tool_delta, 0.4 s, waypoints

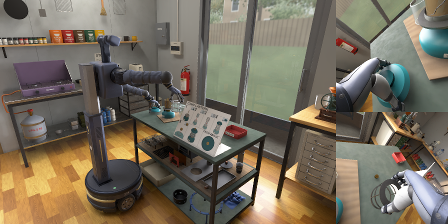R 68 544 1751, -1 100 0, 95 1 -33, 84, tips 15 -3 125, 21 95 126, 4 97 125, -12 93 122, -27 91 109. L -144 739 2056, 0 100 0, -78 0 -63, 96, tips 15 20 118, 20 -109 123, 3 -110 124, -12 -107 121, -28 -103 103. Base. Camera 1503, 0 35 94, 100 1 0

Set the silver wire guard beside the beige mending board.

R495504590500500500486t500512501i500494501m500496500r500498500l499502499 L500500499t498494502i498503501m501506501r501503501 B500500500
